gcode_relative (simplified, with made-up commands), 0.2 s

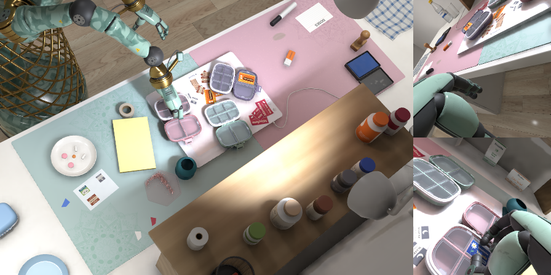R 561 -279 28, 15 10 -98, 56 -83 0, 9, tips 14 24 91, 15 53 92, 5 37 60. L 427 -19 23, 0 0 -100, -100 0 0, 81, tips 13 10 103, 18 -89 104, 3 -89 105. Camera 534 -1010 1363, 9 44 -89, 97 15 17

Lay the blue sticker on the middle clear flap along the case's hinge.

T1 G91 G1 X0.0 Y0.0 Z0.0 A0.0 B0.0 C0.0 S11.8
T1 M100 (thumb) 0.0 -3.9 0.4
T1 M100 (index) 0.0 3.9 1.1
